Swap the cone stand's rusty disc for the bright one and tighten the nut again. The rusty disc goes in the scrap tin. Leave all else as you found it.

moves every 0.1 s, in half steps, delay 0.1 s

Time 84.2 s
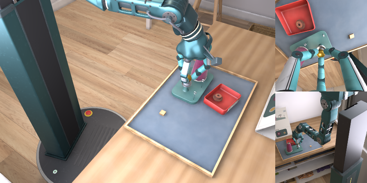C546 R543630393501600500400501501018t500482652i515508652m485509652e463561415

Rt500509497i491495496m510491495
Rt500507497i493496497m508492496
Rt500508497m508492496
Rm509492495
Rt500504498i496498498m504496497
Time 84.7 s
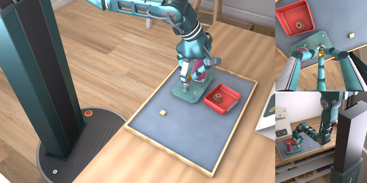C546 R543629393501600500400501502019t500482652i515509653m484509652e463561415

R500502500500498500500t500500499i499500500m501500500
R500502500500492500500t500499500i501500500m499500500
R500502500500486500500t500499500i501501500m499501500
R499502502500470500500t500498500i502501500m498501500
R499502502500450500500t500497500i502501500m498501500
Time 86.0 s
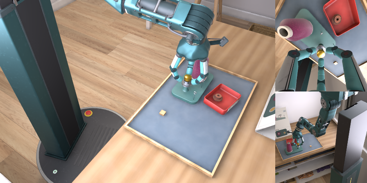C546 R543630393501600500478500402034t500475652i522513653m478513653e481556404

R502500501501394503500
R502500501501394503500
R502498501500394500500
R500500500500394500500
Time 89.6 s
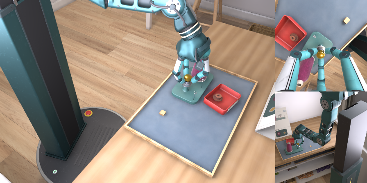C546 R542631393501600500412501548024t500479653i517510653m482510653e463562416

R500500500499526502500t500499500i495497500m502499500
R498502499499546502500t500504498i496498498m504498498
R500502500500566500500t500508496i492495495m509495495
R500502500500584500500t500511495i489494493m512493493
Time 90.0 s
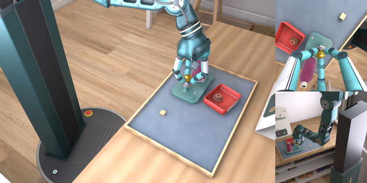C546 R542631393500600500424500565020t500480653i514508653m484509653e465561416

R500500500500598500500t500511495i489493493m513492493
R500500500500606500500
R501500498500606500500
R501500498499606502500
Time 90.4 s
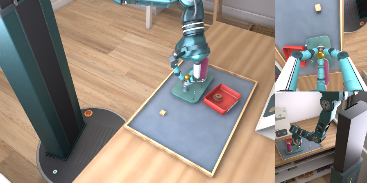C546 R542631393501600500484500599018t500482652i513508652m485509652e475559417

R501500498501606503500
R499500497502606501500
R499500497502606501500
R499500497501604503500
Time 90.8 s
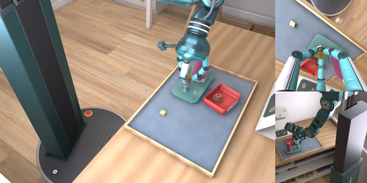C546 R543631393501600500560500580018t500482652i514508652m485509652e490553414

R498500499502604501500
R496500499502606501500
R496500499502606501500
R496500499502606501500
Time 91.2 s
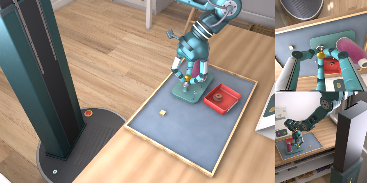C546 R543631393500600499599500514018t500482652i514508652m485509652e501546408

R496500499503606499500
R496500499503606499500
R496500499503608499500
R496500500503608499500
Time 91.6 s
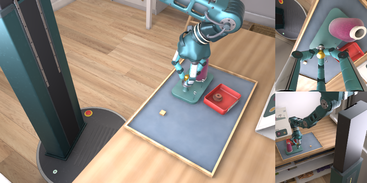C546 R543631393499600499580500440018t500482652i514508652m485509652e501545402

R496500500501606498500
R497500501501606496500
R497500501501608496500
R497500501501608496500
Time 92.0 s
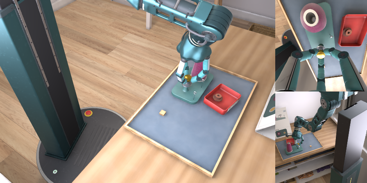C546 R543631393499600499513499401018t500482652i514508652m485509652e488552402

R497500501501606498500
R497500501501606498500
R497500501499608497500
R497500501499608497500
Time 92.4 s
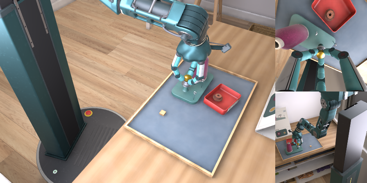C546 R542631393498600500438499422018t500482652i514508652m485508652e475558407

R499500502500602496500i488493494m511493494
R499500502500588496500
R499500502499568497500
R502500501499538497500
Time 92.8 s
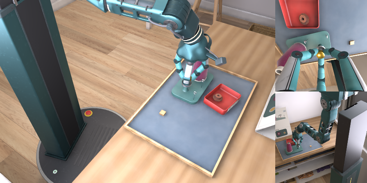C546 R542631393499600501401499484017t500481652i514508652m485508652e465561413

R502500501499514497500
hold
hold
Rt500508497i492494496m508494496
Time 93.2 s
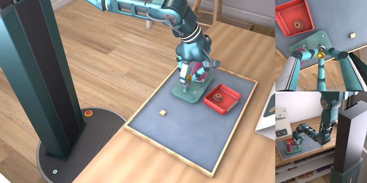C546 R542631393500600501400500502017t500482652i514508652m485509652e463561414

R500500500500496500500t500503499i497498499m503498499
R500500500500488500500t500499500i501500500m499500500
R500500500500478500500t500499500
R500500500500460500500t500498500i501501500m499501500
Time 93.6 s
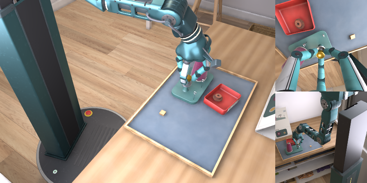C546 R542631393500600501400500495020t500480653i515509653m484509653e464561414

R500500500500442500500t500498500i502501500m498501500
R500500500500420500500t500495500i506504500m495503500
R502500501500402500500i507504500m495503500
R503500499500396500500i505503500
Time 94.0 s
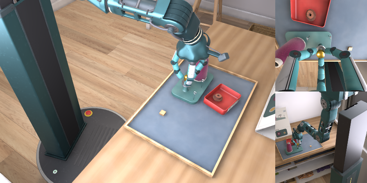C546 R542631393500600500415500448029t500476653i519511653m481511652e467561412

R503498497500394500500i502501500
R501498498502394501500
R501500498502392501500
R500500500499392502500
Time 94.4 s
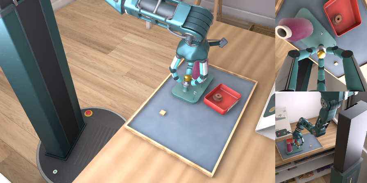C546 R542631393500600500478500402034t500474653i522513653m478512653e479556405

R500498500499394502500
R500498500499394502500
R502500501499394502500
R502500501499394502500
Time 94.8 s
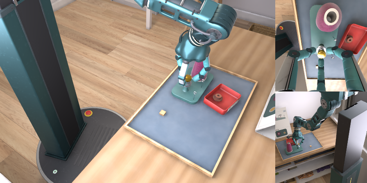C546 R542631393500600500556500417034t500474653i522513653m478512653e494549401

R500498500500394500500
R500498500500394500500
R500498500499394502500
R501500503500394500500
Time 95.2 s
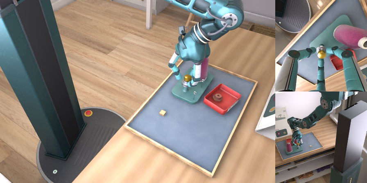C546 R542631393500600500598500483034t500474653i522513653m478512653e502544404

R501500503500394500500
R499500502498394499500
R499500502498396499500
R499500502498394499500
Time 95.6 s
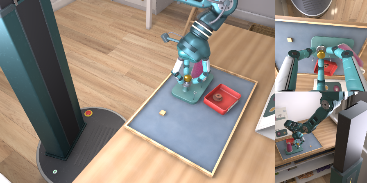C546 R542631393500600500581500559034t500474653i522513653m478512653e497549411

R500500500498394499500
R498502499500394500500
R498500499500394500500
R498500499501394498500
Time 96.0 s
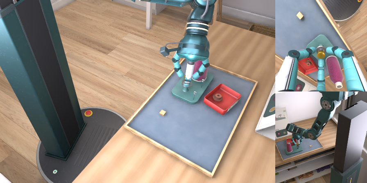C546 R542631393499600500514500599034t500474653i522513653m478513653e483556416

R499500502501394498500
R499500502501396498500
R500500500501400498500
R498502499501414498500
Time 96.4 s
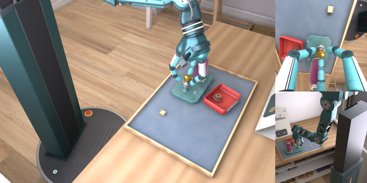C546 R542631393499600500439499579034t500474653i522513653m478513653e469561416

R500500500501432498500
R501500498501460498500
R501500498
hold
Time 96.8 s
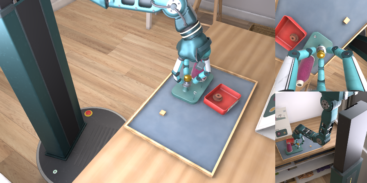C546 R542631393500600500412500547034t500474653i522513653m478513653e464561416

hold
Rt500506500i495497500m504497500
hold
R500500500500502500500t500506500i495497500m505497500
R500500500500504500500t500506500i495497500m505497500
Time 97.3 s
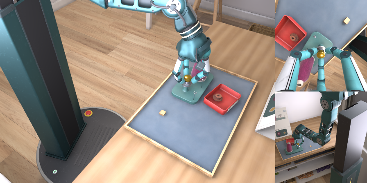C546 R542631393500600500412500548025t500480653i518511653m482511653e463562416

R500500500500514500500t500506500i495497500m505497500
R499500502500526500500t500500499i495497500m501500500
R497502501500546500500t500504498i496498498m505497498
R499502502500566500500t500509496i492495495m509495495
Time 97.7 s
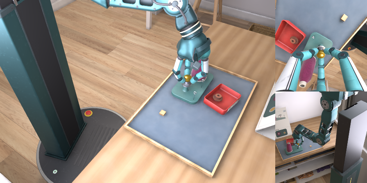C546 R542631393501600500420500560020t500481653i515509654m484509653e464561416

R500502500499584502500t500513494i488493492m513492492
R500500500499598502500
R500500500500606500500
R500500500500606500500t500511495i489494494
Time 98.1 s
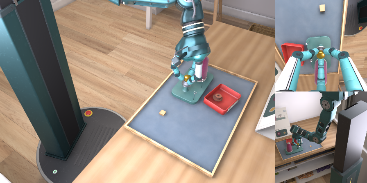C546 R542631393500600500474500597017t500483652i514508652m485509652e472560417

R500498500500606500500
R500498500499606502500
R501500498501606503500
R501498498502604501500
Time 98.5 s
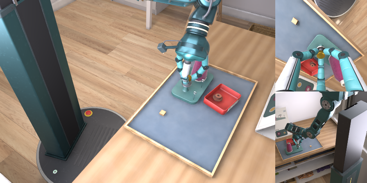C546 R542631393500600500552500586017t500483652i514508652m485509652e486555415

R501498498500604500500
R499500497500606500500
R499498497502606501500
R499498497502604501500
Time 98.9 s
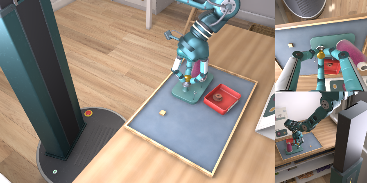C546 R543631393500600499597500523018t500483652i515508652m485509652e499547410

R499500497502604501500
R498500499500606500500
R496498499501606498500
R496500499501606498500
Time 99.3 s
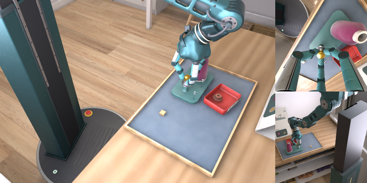C546 R543631393499600499585500447018t500483652i515509652m485509652e503544403

R496500499501606498500
R496500499501606498500
R496500499501606498500
R496500499501606498500
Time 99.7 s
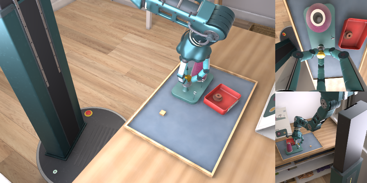C546 R543631393499600500522500402018t500483652i515509652m485509652e492550401

R497500501499606497500
R497500501499608497500m511492494
R497500501499608497500
R497500501499606497500
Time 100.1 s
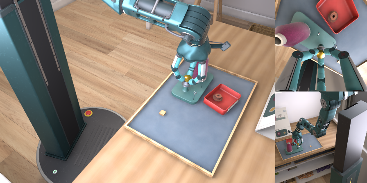C546 R543631393499600500445500416018t500483652i515509652m485508652e478557406

R497500501499606497500
R497500501499604497500
R497500501497588497500
R499498502497568497500
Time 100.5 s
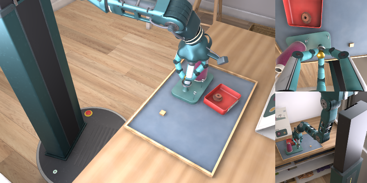C546 R542631393499600501402499478017t500482653i515508652m485508652e467561412

R499498502499538497500i489493494m511492494
Ri488493494m511492494
Rm511492494
Rm511492494
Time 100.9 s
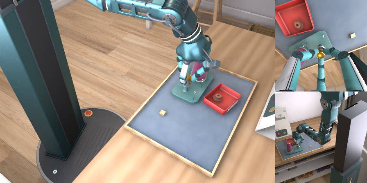C546 R542631393500600501400500502017t500483652i515508652m485508652e464561414

Rt500508497i491494496m508494496
Rt500503499i497498499m503498499
R500498500498496499500t500499500i501500500m499500500
R500500500498488499500t500499500m499501500
R500500500498478499500t500499499i501501499m498501499
R500500500500460500500t500498499i502501499
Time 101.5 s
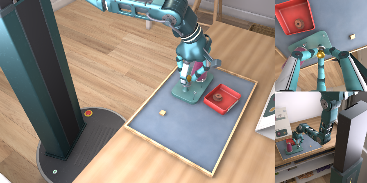C546 R542631393500600500400500496021t500480653i516509652m484509652e464561414

R500500500500442500500t500495500i505503500m495503500
R500498500500420500500t500494500
R501498498500402500500t500496500
R503498499503394499500i502501500
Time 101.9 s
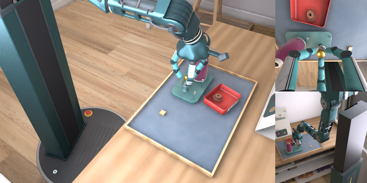C546 R542631393499600500415499448032t500474653i521512652m480512652e467561412

R503500499503394499500t500501500m499501500
R503500499500394500500t500501500
R501498498499394502500
R501498498499394502500
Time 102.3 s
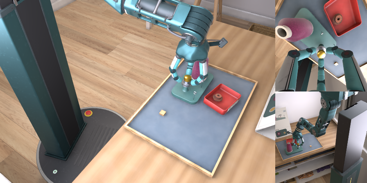C546 R542631393500600500479500402034t500475653i522513652m478513652e479556405

R500500500500394500500
R500500500499394502500
R502498501499394502500
R502498501499394502500
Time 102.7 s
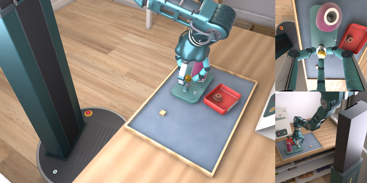C546 R542631393500600500555500417034t500475653i522513652m478513652e493549401

R500498500499394502500
R502498501500394500500
R502500501500394500500
R499500502499394502500
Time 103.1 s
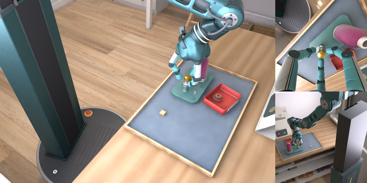C546 R542631393500600500598500482034t500475653i522513652m478513652e502544404

R499500502499394502500
R502500501498394499500
R499500502498394499500
R497500501500394500500
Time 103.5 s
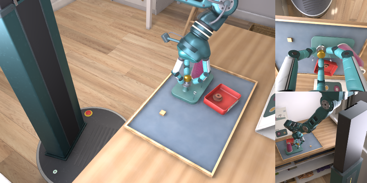C546 R543631393500600500581500559034t500475653i522513652m478513652e498549411

R498500499500394500500
R500500500501394498500
R499500502501394498500
R497500501499394497500
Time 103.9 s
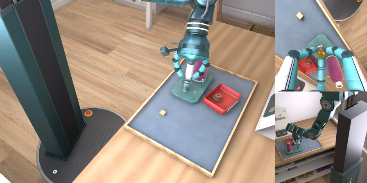C546 R543631393500600501514499599034t500475653i522513652m478513652e483556416

R497500501499394497500
R500500500501396498500
R500500500501400498500
R500502500501414498500
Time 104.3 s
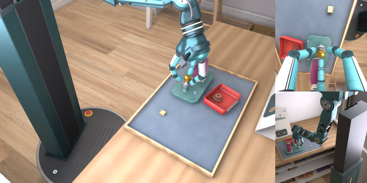C546 R542631393500600500439500579034t500475653i522513652m478513652e469561416

R500502500501432498500
R501500498501460498500
hold
R500500500500498500500
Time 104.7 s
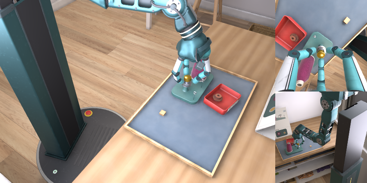C546 R543631393500600500412500547034t500475653i522513652m478513652e463562416

hold
Rt500502500i499499500m501499500
Rt500505500i496498500m504498500
Rt500505500
R500500500500502500500t500505500i496498500m504498500
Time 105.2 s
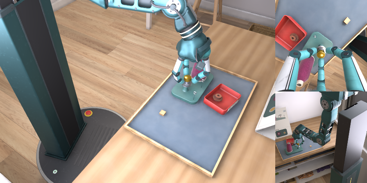C546 R542631393500600500412500547028t500478653i520511652m480511652e463562416

R500500500500504500500t500505500i496498500m504498500
R500500500500512500500t500501500i496498500m504498500
R497500501500524500500i496498500m504498500
R497500501500544500500t500502499i499500500m501500500
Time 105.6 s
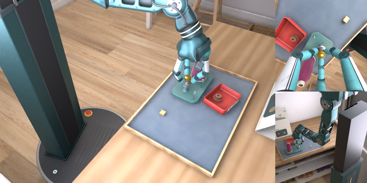C546 R543631393501600500415500553021t500481653i516509653m484509653e464561416

R500500500500564500500t500507498i496498498m504497498
R500500500500584500500t500511496i492495495m509495495
R500500500500598500500t500512495i488493493m512492493
R500500500499604502500i489494494
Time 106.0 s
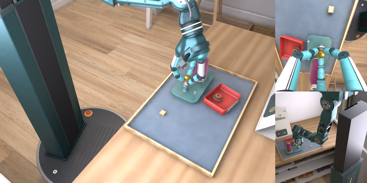C546 R542631393501600500454500589018t500482653i514508652m484509652e468561416

R500498500499606502500i490494495
R500498500500606500500
R500498500500606500500m512492493
R500498500502604501500
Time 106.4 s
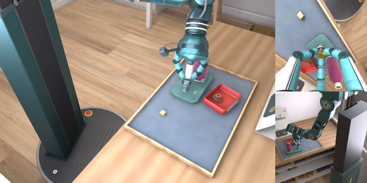C546 R542631393501600499531500595018t500483653i514508652m484509652e482557416

R501498498502604501500
R501498498502604501500
R501498498500606500500
R501498498500606500500
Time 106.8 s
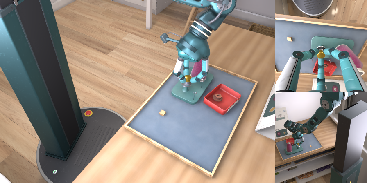C546 R542631393500600500590500544018t500483652i514508652m484509652e496549412

R501498498502604501500
R499498497502604501500
R499498497500606500500
R499500497501606498500
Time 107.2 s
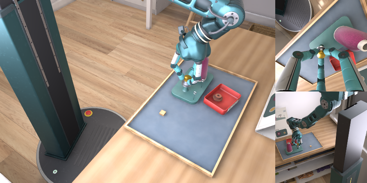C546 R543631393499600499594501467018t500483652i515509652m485509652e503544405

R499500497501606498500
R499498497501606498500
R498500499501606498500
R496500499499606497500
